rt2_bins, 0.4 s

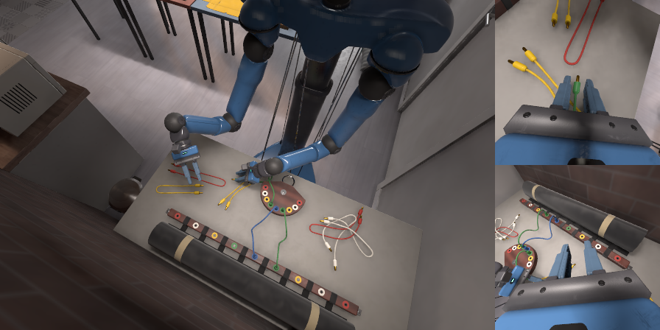R 571 -256 271, 58 58 -58, 71 -71 0, 27. L 415 -154 55, 24 -67 -70, -94 -33 0, 27. Base. Camera 772 80 1080, -38 -20 -90, -43 90 -1

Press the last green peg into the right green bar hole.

0 128 128 128 128 128 128 181 127 126 106 129 129 130 183 128 128 128
